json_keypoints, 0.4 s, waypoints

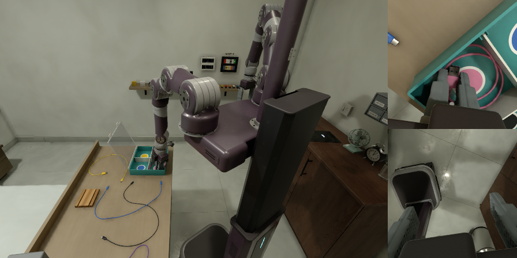R 343 -409 357, 0 0 -100, 0 -100 0, 94. L 402 187 30, 6 11 -99, 99 9 7, 14. Base. Camera -366 533 815, 67 -52 -53, -59 -81 4
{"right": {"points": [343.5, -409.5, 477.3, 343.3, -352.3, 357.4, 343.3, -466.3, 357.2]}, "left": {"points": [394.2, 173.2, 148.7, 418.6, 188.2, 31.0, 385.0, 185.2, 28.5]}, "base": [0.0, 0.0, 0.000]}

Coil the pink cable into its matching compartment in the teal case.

{"right": {"points": [343.4, -409.2, 477.3, 343.3, -352.1, 357.4, 343.3, -466.1, 357.3]}, "left": {"points": [394.5, 172.6, 148.8, 411.4, 189.6, 30.8, 392.2, 184.1, 29.0]}}
